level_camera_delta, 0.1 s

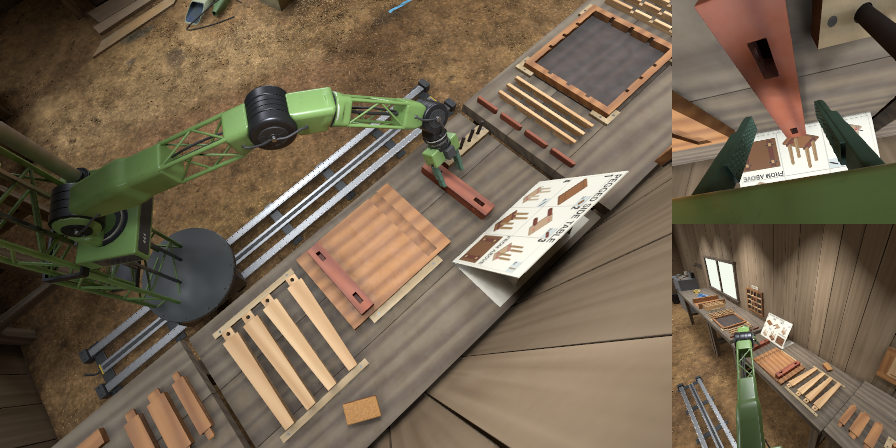R 251 1084 587, 37 84 -40, 73 0 68, 76. Base. Camera 1157, -12 92 37, 99 13 0

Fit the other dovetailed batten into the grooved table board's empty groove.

R511520489500500500500 B500500500
